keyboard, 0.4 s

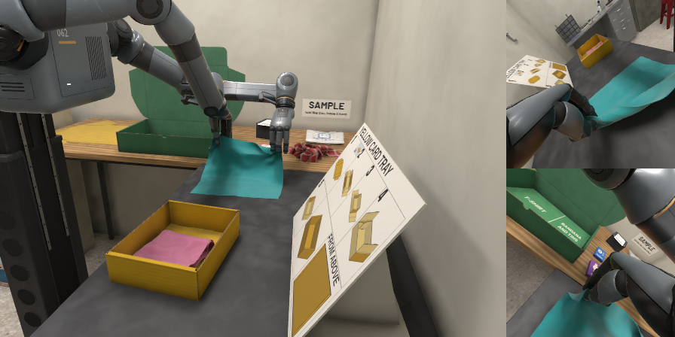R -118 331 1144, 1 100 0, 20 0 98, 0, tips 17 38 125, 24 51 125, 6 50 126, -13 47 121. L 80 339 1073, 1 100 0, 19 0 98, 0, tips 17 -42 122, 24 -57 124, 6 -55 123, -13 -52 121. Base. Camera 444, 0 35 93, 100 -1 0

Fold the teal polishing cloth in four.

R> a1 r2 s3 L> s1
